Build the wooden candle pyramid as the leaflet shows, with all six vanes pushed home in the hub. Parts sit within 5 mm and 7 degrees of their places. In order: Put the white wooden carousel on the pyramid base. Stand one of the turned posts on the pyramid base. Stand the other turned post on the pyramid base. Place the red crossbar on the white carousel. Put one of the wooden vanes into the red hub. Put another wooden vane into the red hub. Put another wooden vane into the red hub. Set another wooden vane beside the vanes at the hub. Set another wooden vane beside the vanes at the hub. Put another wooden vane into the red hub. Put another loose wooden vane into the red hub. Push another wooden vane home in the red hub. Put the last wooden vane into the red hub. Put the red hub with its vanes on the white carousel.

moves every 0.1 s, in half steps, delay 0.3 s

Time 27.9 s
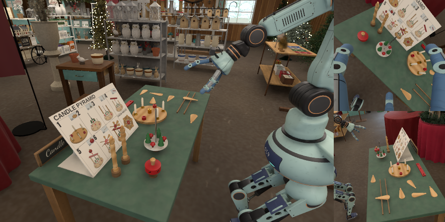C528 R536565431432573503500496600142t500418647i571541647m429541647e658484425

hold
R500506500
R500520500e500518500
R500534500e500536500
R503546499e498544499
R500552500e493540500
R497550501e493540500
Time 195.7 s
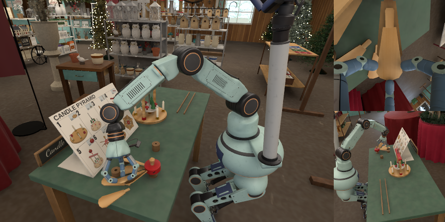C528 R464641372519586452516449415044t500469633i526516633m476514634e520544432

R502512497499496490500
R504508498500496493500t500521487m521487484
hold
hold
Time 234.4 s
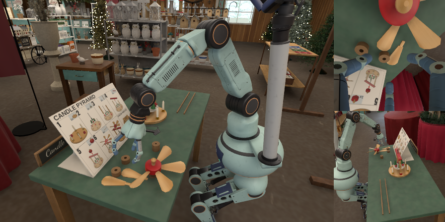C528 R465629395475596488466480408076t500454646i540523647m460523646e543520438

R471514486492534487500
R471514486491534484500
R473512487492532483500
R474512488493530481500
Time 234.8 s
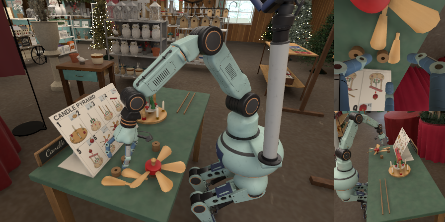C528 R459631391479597489441479422076t500454646i540523647m460523646e536526435

R474512488492530480500
R474512488493530478500
R473512489493530478500
R474512488494528477500
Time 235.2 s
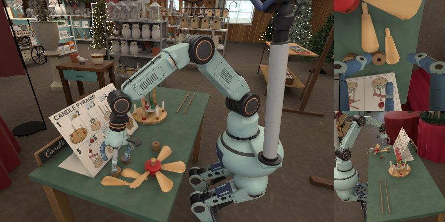C528 R453634389488598488424483438076t500454646i540523647m460523646e529534432

R476512489493526474500
R475514491493526474500
R477514492495524475500
R483518493496518481500
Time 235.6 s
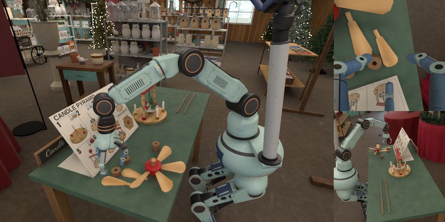C528 R448637386503599483408496460076t500454646i540523647m460523646e520545430

R489526495497512486500
R495530497498506492500
R498530499
R500520500
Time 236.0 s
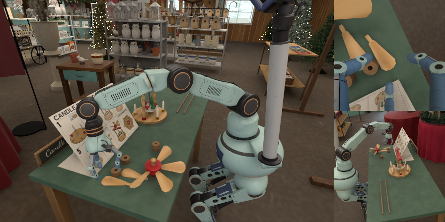C528 R443640384518596478404512476076t500454646i540523647m460523646e512561428

hold
hold
hold
R501514498
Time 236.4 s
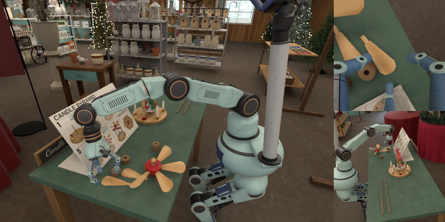C528 R443646383521595477404516479076t500454646i540523647m460523646e509568428

R504528498
R511526495
R517514492
R522504488
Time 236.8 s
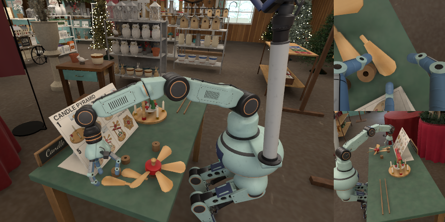C528 R443648383521595477404516478076t500454646i540523647m460523646e509568428

R529502486
R533500483
R533498483
R524488485
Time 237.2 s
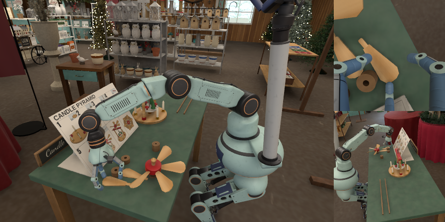C528 R446651382521595477404516478076t500454646i540523647m460523646e510565427

R517478489
R508472496
R503470499
R500480500
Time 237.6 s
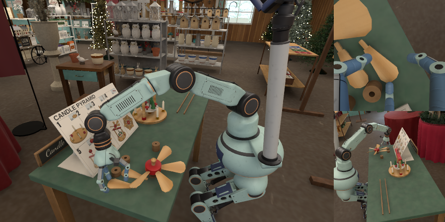C528 R453649378520595477404515479076t500454646i540523647m460523646e514558426

hold
hold
hold
R499482502501500506500
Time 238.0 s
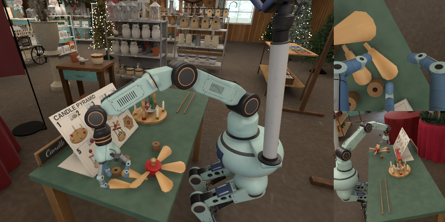C528 R454644377520595477404515478076t500454646i540523647m460523646e515555426

R499464502504500512500
R498466506507502522500
R495484511509502526500
R493500514510502528500
R491508518511502531500
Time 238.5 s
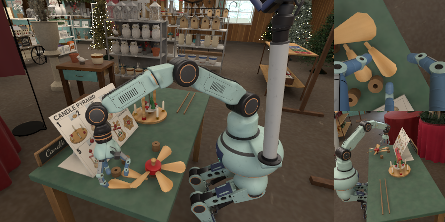C528 R454640378516596478403512479076t500454646i540523647m460523646e517551427

R492512519511504531500
R492516519511504531500
R491518518510502528500
R492518516509502526500
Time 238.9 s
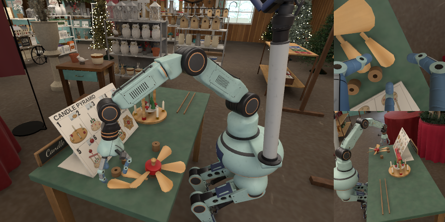C528 R451640381495599485402493481076t500454646i540523647m460523646e524541428

R495518511507502519500
R499518504503500509500
hold
hold
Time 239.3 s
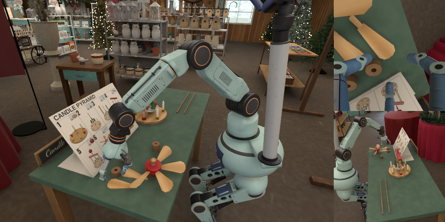C528 R449643385474596492405473481076t500454646i540523647m460523646e528536428

hold
R502516501499502502500
R503530502
R504528505
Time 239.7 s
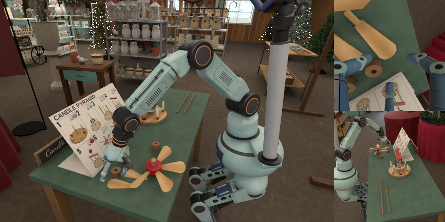C528 R449646386470595494407470481076t500454646i540523647m460523646e528536428

R503518507
R502508511
R501502513
R502500516
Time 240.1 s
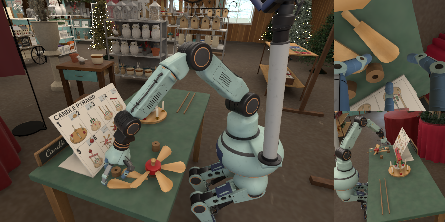C528 R449650386470595494407469482076t500454646i540523647m460523646e527538427

R502500516
R501500510t500499501
hold
hold
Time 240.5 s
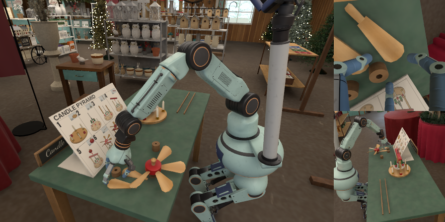C528 R450651389470595493407469482076t500455646i540523647m460523646e527537428

R500502500
R500498500t500505496i495497496m505497496
R499482497t500510491i490494490m510494490
R501464496503498499500t500510495i494496500m506496500
R509464504504492493500t500514496i484491496m516490496
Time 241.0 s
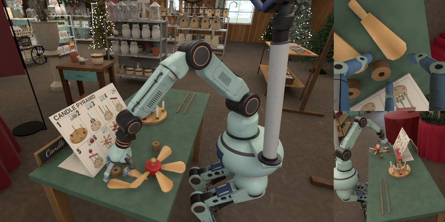C528 R450651390470595494407469482076t500455647i540523646m460523646e527537429

R520478513506484487500t500501498i498499496m502499496
R527490521509478482500t500504497i495497497m505497497
R531498523509474479500t500509496i487493493m513493493
R532502524507474478500t500497499i504502498m496502498
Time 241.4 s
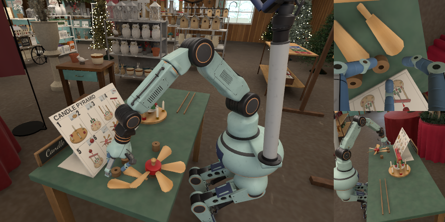C528 R451645390472596494407471479054t500466640i531518643m469518643e529534430

R531504526507474478500t500500499i499499498m501499498
R526510522507476478500t500492500i508505497m492505497
R522516517507480483500t500496499i506504500m494504500
R512524511503486488500
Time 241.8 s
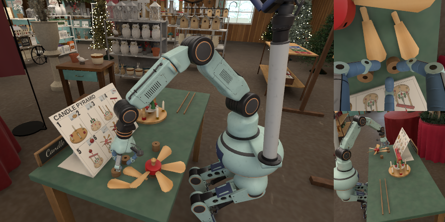C528 R458644396488599497410488459037t500471637i522513636m478513636e529533432

R505526503502494494500
R502518501
R500506500i501500500m499500500
R500500500
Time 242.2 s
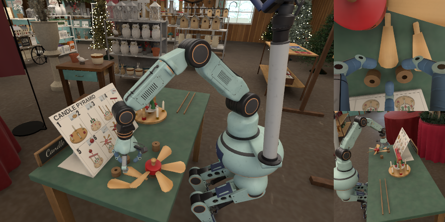C528 R462647399499600499415499447051t500466636i529517636m471517636e527536432

hold
R500502500
R500512500
R503522499
R503526499499498497500
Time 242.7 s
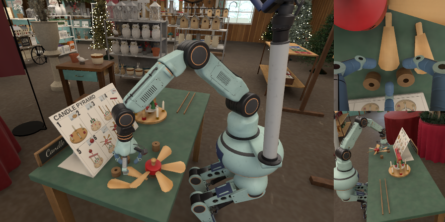C528 R463650399500600500415500447054t500465636i530517636m470517636e526537432

R503524499
R502522501500500500500
R502518501t500502498i497499497m503499497
R500514500t500503498i497498499m503498499
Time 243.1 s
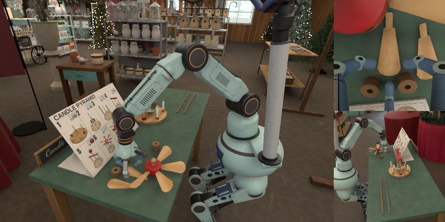C528 R463654399501600500416500446054t500465636i530517636m470517636e524539431

R500510500t500507497i491495497m509495497
Rt500502499i499499500m501499500
Rt500502500i496498498m504498498
Rt500501501
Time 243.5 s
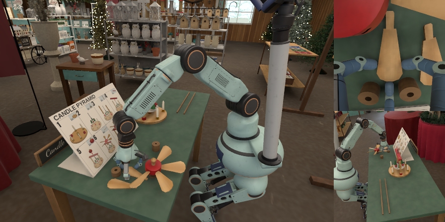C528 R463657399501600500416501446050t500467634i528517634m472517634e523541431

Rt500503498i495497497m505497497
Rt500504497
Rm504498498
hold
Rt500505497i494496497
Rt500506497m505497498
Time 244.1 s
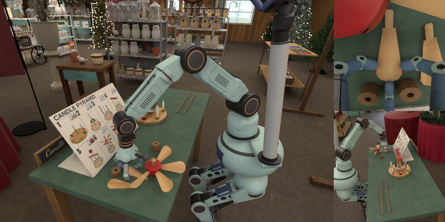C528 R463658399501600500416500446045t500468633i526515633m475514632e523541431

R500500500i493495496m506497498
R500488500502500504500
R497474501504500508500t500507496i491494495m507496497
R496468502505500511500
R491468503506500509500t500509496i490493494m509495496
R478478512504500505500
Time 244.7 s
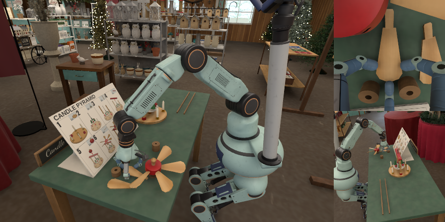C528 R463656399498600501416499446045t500469633i526515633m475514632e524540431

R467486517499498502500t500510496i488491493m510494495
R469488511492490504500
R477486499486482507500t500511495i487490492m512493494
R486484493480476508500
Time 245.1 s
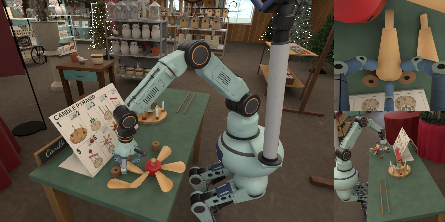C528 R459650401493600504416496446044t500469633i526515633m475515632e526537431

R488484489477474509500t500512494i486490491m513492493
R491482489476474511500i485489491
R493482488476472511500t500513493i484489490m514491492
R501486488477472509500
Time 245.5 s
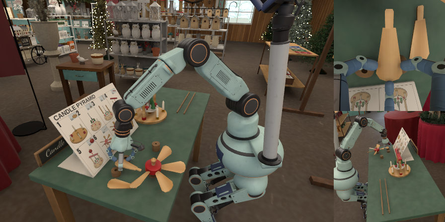C528 R455647400489599490425485436044t500469633i526515633m475515632e526535435

R503486488477472509500t500514493i483488489m515490491
R505488489479474510500
R506488492479476510500t500515492i482487488m517490490
R504492493484482506500
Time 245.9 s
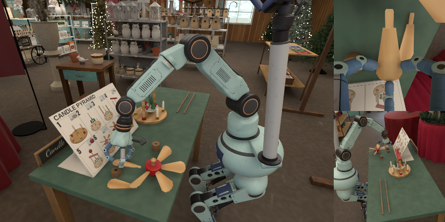C528 R454644397486595471441468426044t500469633i526515633m475514632e528533439

R501494496489488505500t500516491i481486487m518489489
Rt500517491i480486486m518488488
R501498498
Rt500518490i479485485m520488487
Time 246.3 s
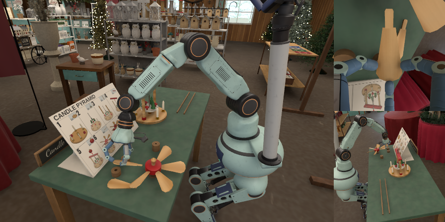C528 R455641395486589456455455423044t500469633i526515633m475514632e528531442

Rt500519489i478485484
Ri477484483m521487486
R504502501499500502500
R509502501497500501500t500520488i476484482m522486485
R509502501
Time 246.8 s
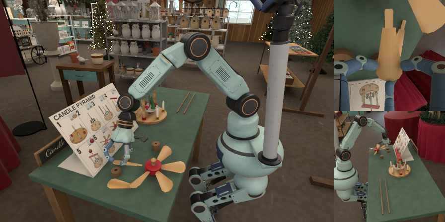C528 R455641394486588455456454423044t500469633i526515633m475514632e528531443

R508502503497500501500t500521487i475483481m523486484
R507502500t500522487i475483480m524485483
R507502500
R507502500
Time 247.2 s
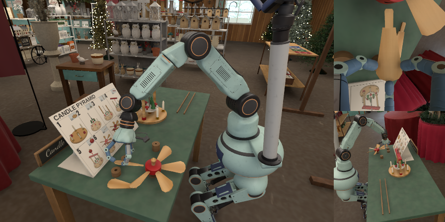C528 R456641395485587454456452424044t500469633i526515633m475514632e529531443

R506500502
R504500501
R504500501497500501500
R504500501496500502500t500522485i474482479
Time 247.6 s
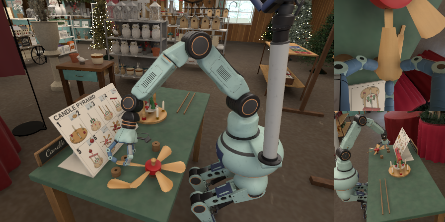C528 R458642395485587453456452424044t500469634i527515633m475514633e530530443

R506500502497500501500
hold
hold
R504500501500502500500
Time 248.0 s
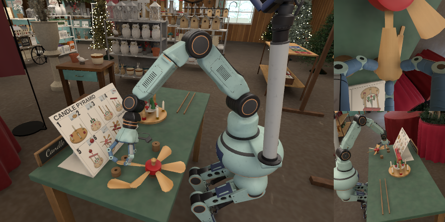C528 R458642395484586452457450425044t500469633i526515633m475514633e530529444

R506500502503504499500
R510502499
R513504499
R514504500501500498500
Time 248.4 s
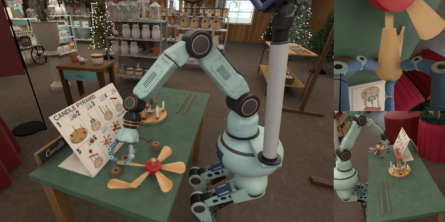C528 R459642395483586452456450425044t500469633i526515633m475515633e530529444

R516504498
R518502498
R518502498
R518502498
